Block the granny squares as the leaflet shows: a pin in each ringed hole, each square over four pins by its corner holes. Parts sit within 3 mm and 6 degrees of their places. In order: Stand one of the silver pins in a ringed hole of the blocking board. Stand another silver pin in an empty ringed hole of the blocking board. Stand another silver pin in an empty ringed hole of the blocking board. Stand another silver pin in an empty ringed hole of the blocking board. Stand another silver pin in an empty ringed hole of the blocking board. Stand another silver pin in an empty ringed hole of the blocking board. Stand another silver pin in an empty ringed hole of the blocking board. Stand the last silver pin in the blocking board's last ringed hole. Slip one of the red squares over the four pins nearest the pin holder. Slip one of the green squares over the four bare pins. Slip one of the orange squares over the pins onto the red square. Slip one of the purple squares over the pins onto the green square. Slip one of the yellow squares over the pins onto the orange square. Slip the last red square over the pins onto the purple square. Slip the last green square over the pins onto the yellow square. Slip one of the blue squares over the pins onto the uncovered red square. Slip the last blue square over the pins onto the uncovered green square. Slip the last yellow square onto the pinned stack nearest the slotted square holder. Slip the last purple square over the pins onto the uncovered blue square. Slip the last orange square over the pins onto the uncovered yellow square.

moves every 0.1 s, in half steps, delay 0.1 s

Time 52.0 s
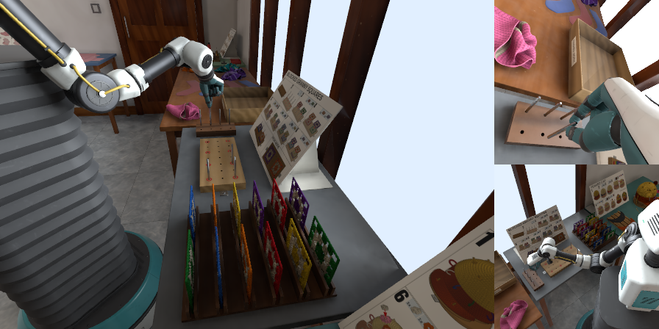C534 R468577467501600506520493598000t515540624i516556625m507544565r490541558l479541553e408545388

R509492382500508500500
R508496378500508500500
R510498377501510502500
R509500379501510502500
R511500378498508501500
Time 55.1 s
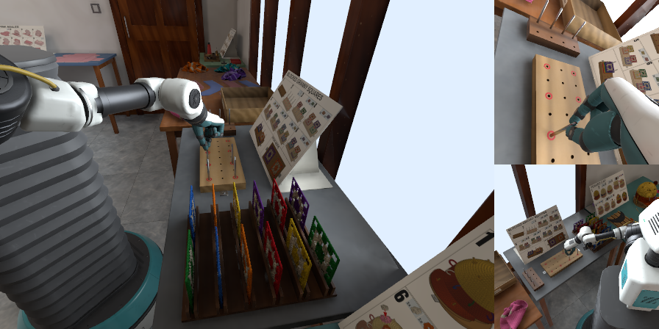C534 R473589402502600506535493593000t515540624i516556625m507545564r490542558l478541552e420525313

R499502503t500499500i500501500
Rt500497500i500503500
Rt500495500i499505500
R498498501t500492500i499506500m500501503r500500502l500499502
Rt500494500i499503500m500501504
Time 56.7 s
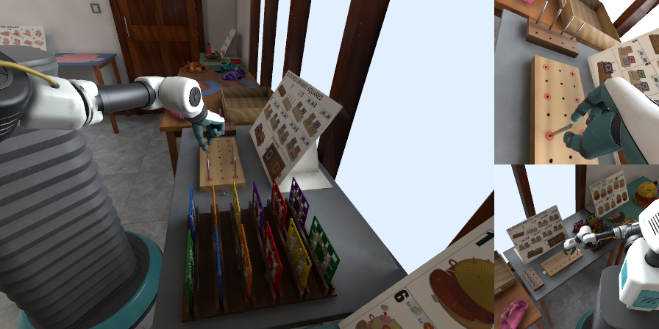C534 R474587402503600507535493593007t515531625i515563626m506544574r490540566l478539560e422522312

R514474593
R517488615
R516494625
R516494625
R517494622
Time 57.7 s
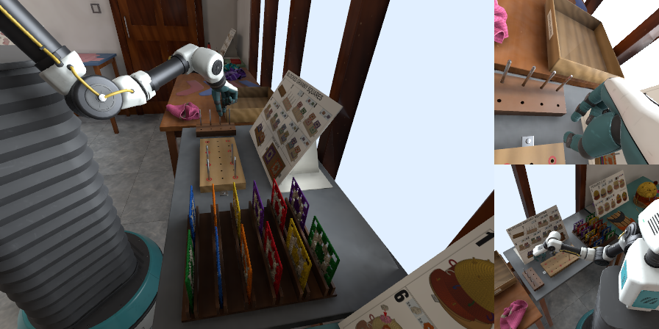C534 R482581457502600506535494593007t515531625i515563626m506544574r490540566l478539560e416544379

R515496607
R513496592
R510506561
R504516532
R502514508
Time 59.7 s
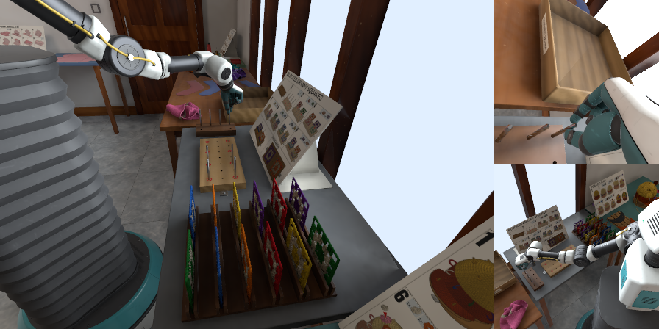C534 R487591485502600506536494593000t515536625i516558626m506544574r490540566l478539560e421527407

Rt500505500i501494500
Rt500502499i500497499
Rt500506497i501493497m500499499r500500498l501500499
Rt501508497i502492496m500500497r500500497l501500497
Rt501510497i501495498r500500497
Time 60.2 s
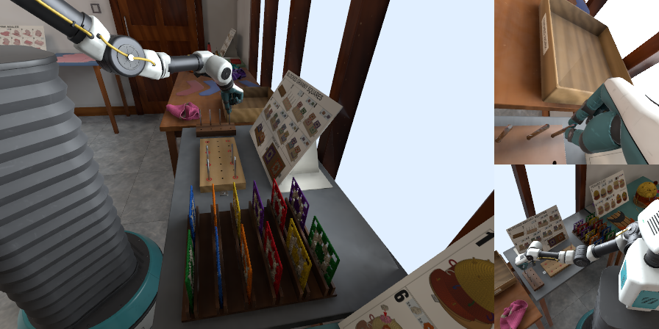C534 R487591485502600506536494593000t515537625i516553626m506544573r490540565l479539559e421527407

Rm500500497r500500497l501500497
Ri501494497m500500497r500500497
Rt501506498m500500497r500500497l500500498
Rt501504499i500495498m500500497l500501498
Rr500501499l500501499
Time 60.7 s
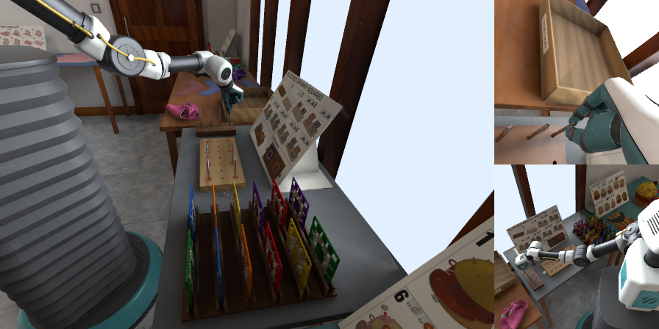C534 R487591485502600506536494593000t515539624i517555625m507544568r490540561l479539555e421527407

hold
R496496498i501495499m500500501
hold
hold
hold
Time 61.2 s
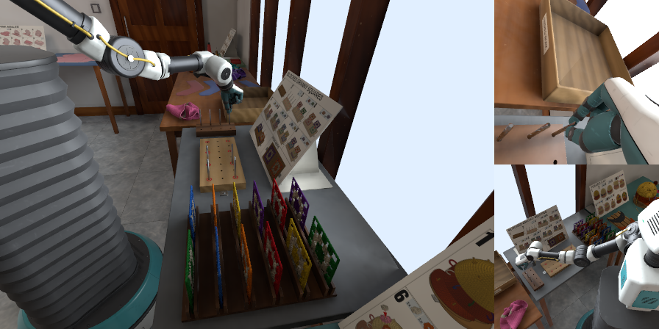C534 R487591485502600506536494593000t515539625i516555626m507544568r490541560l479540554e420528407

Rt501503499i501496499
Rt500501500i500499500
Rt500499500i500501500
Rt500497500i499503500
Rt500495500i499505500
Rt500493500i499507499m500500502r500500502l500500502
Rt500496500i499504499m500499504r500499504l500500503
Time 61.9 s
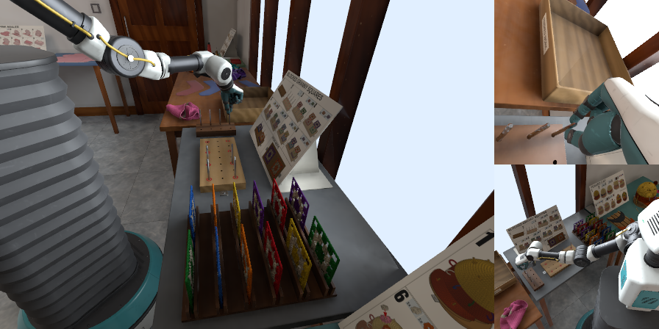C534 R487591485502600506536494593001t515535625i516558626m507544568r490541560l479540554e420528407

Rr500499505
R497492499m500499503r500500502l500500502
R497478499m500500502r500500502l500500502
R497462499
R497458499
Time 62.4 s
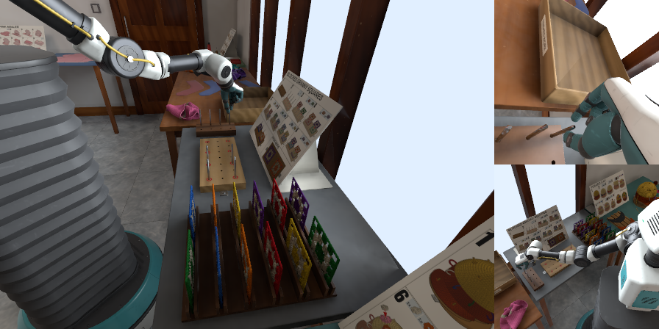C534 R487589485502600506536494593006t515531625i515562625m507543573r491540565l479540558e420528407

R497464499m499501501l500499501
R496480498
R497490499m500500501
hold
hold
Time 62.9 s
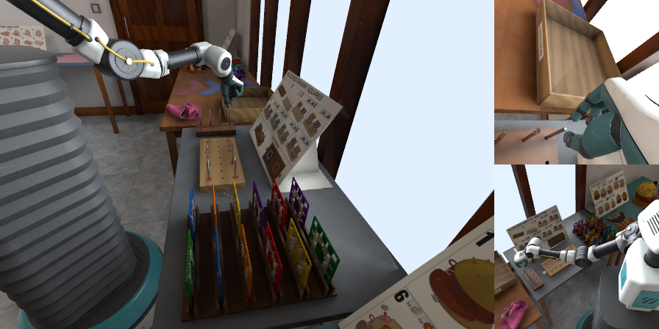C534 R487583484502600506536494593007t515531625i515563625m506544574r491540566l478539560e420529406

hold
R496514500
R496530500
R496536500
R498528501
R498514501
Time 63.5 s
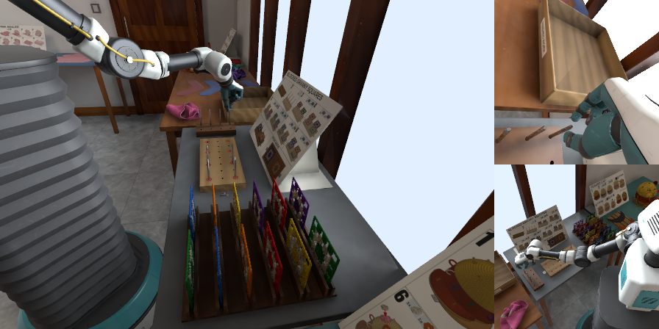C534 R487589485502600506536494593007t515531625i515563625m506543575r491540566l478539560e420528407

R497502499
hold
Rt500506500i500495500
hold
Rt500506500i501495500
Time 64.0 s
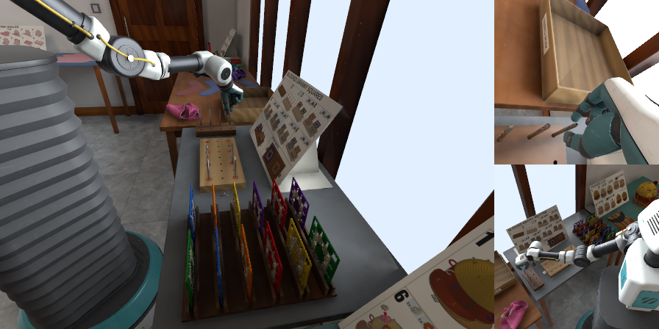C534 R487591485502600506536494593005t515533625i515562625m506543575r491540566l478539560e420528407

Rt500506500i501495500
Rt500506500i501495500
Rt500502499i500498499
Rt501506497i501494497m500500498r499500499l501500499
Rt501508497i501492497m500500497r500500497l501500497
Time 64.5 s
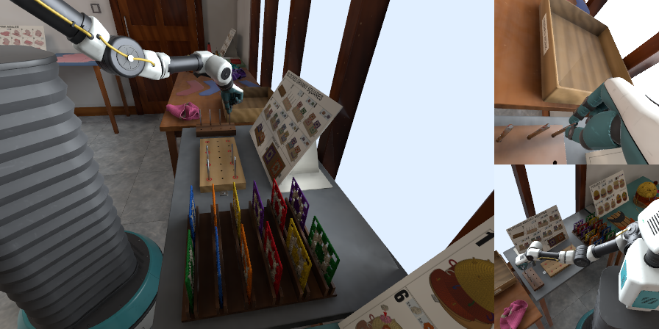C534 R487591485502600506536494593000t515539625i516557626m506543575r491540566l478539560e420528407

Rm500500497r500500497
Rm500500497r500500497l501500497
Rm500500497r500500497l500500498
Rm500500497r500500497l500500498
hold
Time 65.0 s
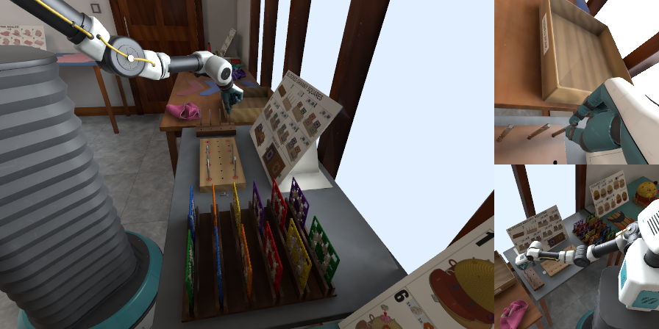C534 R487591485502600506536494593000t515539625i516556625m507544570r490540562l479539556e420528407

R497492499m500500497r500501498l500501498
R497470499
R498446497
R499426482500498500500m500501498r499501499l500501499
R499426462500496500500
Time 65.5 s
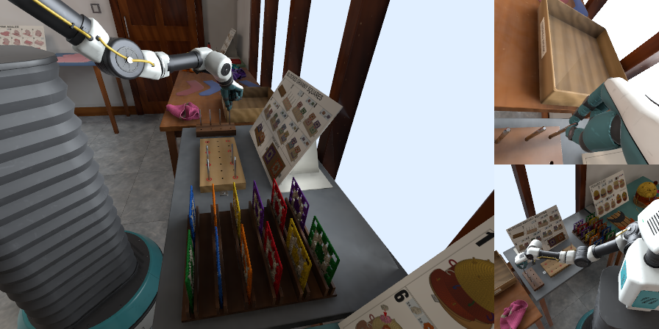C534 R487586485502600506536493593000t515539625i516556625m507544566r491541559l479540553e420529406

R501450426500494500500
R506476393500490500500r500501499
R508494373500488500500
R509498370500488500500
R507500371498490501500
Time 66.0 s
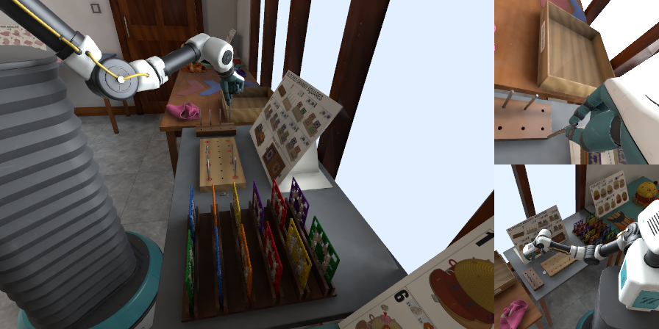C534 R488576468503600507531493595000t515539625i516556625m507545565r490542558l478541553e421539386

R505498372498490501500
R505498380499488503500
R504498394501490502500
R503498417501492502500
R500498444
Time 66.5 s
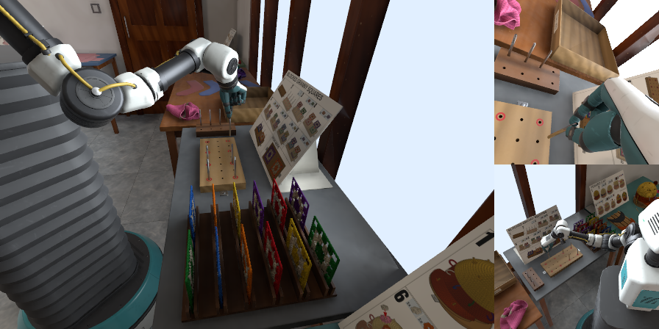C534 R490576436502600506522493597000t515539625i516556625m507545565r490542558l478541552e428538352

R501498474
R499498491
hold
hold
hold
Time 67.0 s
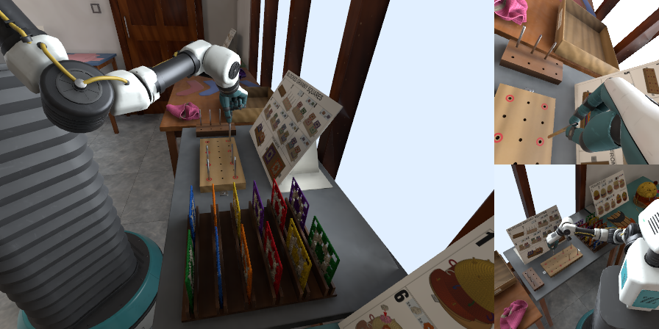C534 R490576425501600507520493598000t515539625i516556625m507545565r490542558l478541552e431534342

hold
R500498500
hold
hold
R498498501
hold
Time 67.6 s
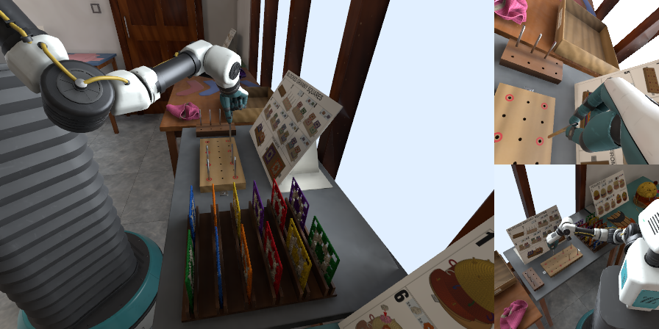C534 R490576425501600507520493598000t515539625i516556625m507545565r490542558l478541552e431534342

R498500501
R497516499
R495534499
R495542499t502508498
R496536500
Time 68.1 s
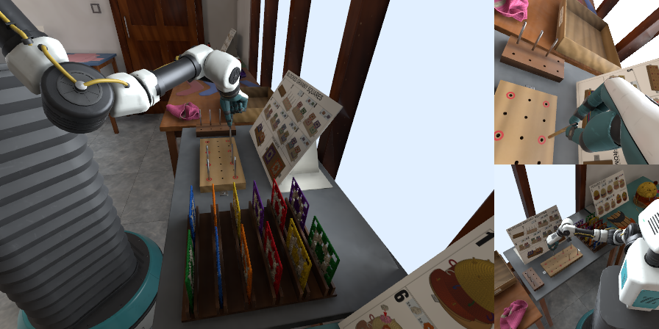C534 R490580425501600507520493598000t515539625i516556625m507545565r490542558l478541552e429535343

R497524499
R497516499
hold
R498500501
hold
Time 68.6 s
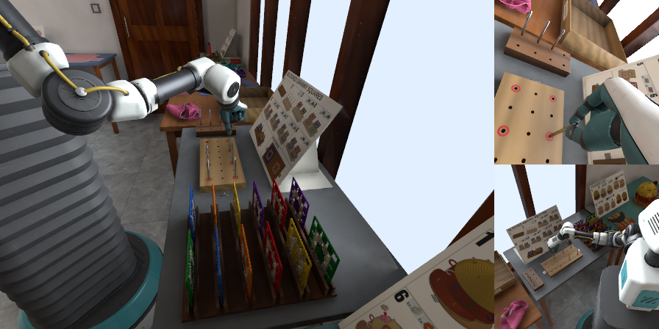C534 R490587425501600507520493598000t515539625i516556625m507545565r490542558l478541552e427537345

hold
hold
hold
R497496502
hold
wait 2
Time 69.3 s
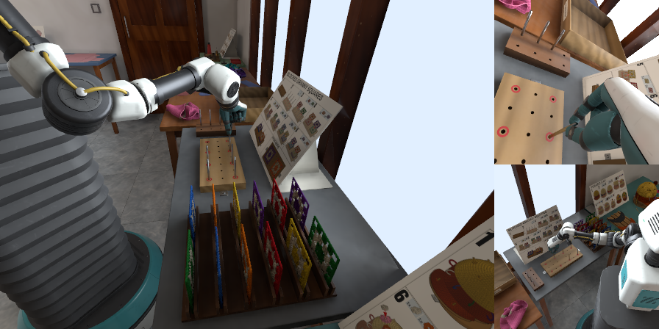C534 R490587425501600507520493598000t515539625i516556625m507545565r490542558l478541552e427537345

R498506501
R498516501
R499520503
R499516503t502506498i501495498
R500508500t500502499i500498499
Rt500499500i500501500
